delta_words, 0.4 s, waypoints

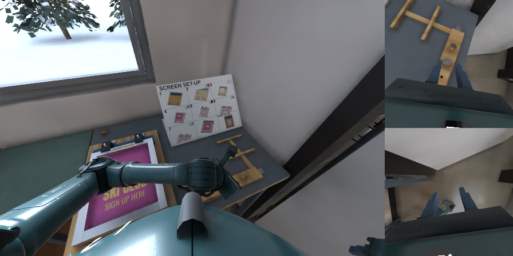R 489 516 8, 19 97 16, 64 1 -77, 50. L 135 437 208, 55 77 32, 51 0 -86, 34. Base. Head 0 43. Camera 507, 0 68 73, 100 0 0

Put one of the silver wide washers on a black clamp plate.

L right 22 down 43 away 15 tipright 1
